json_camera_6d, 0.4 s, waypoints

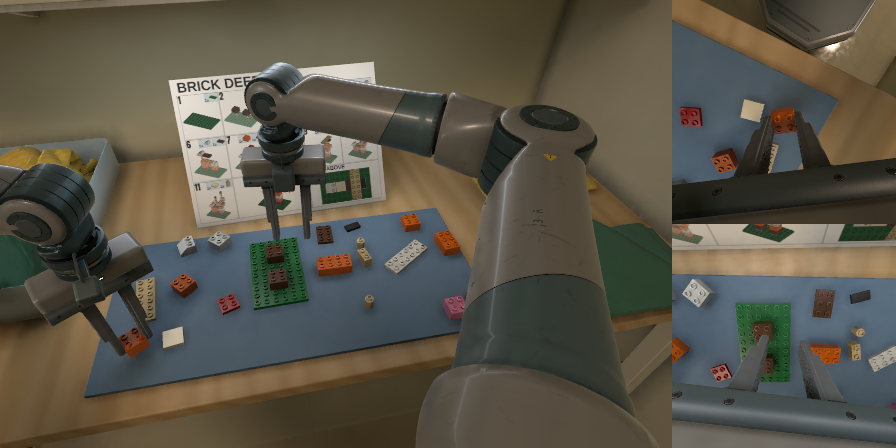R -81 12 734, 0 74 67, 100 -4 4, 44. L -310 171 610, 1 75 67, -72 47 -51, 31. Camera 585, -1 -74 -67
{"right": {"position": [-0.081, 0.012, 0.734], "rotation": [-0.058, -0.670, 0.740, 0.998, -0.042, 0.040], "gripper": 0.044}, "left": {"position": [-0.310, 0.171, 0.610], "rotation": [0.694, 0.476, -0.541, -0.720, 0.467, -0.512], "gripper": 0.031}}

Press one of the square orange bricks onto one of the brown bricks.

{"right": {"position": [0.042, 0.006, 0.732], "rotation": [0.402, -0.616, 0.677, 0.916, 0.265, -0.302], "gripper": 0.048}, "left": {"position": [-0.202, 0.103, 0.643], "rotation": [0.447, 0.597, -0.666, -0.895, 0.302, -0.330], "gripper": 0.021}}
